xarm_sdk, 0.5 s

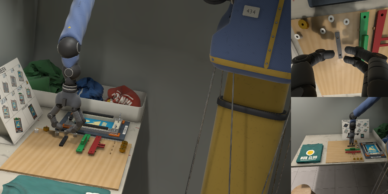R 412 -688 63, 0 0 -100, -14 99 0, 25, tips 0 -25 159, 15 23 160, -15 23 160. Camera 2032 233 803, -90 -33 -28, -38 92 15
arm.set_servo_cartesian([412.4, -687.5, 62.8, -180.0, 0.2, -172.0])
arm.set_gripper_position(139)
arm.move_thumb(0.0, -24.7, 158.7)
arm.move_index(15.2, 22.8, 160.4)
arm.move_middle(-15.2, 22.7, 160.4)

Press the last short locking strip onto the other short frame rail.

arm.set_servo_cartesian([409.4, -688.1, 45.9, -180.2, 0.1, -162.8])
arm.set_gripper_position(142)
arm.move_thumb(0.0, -25.3, 158.3)
arm.move_index(15.2, 22.7, 160.5)
arm.move_middle(-15.2, 22.5, 160.5)
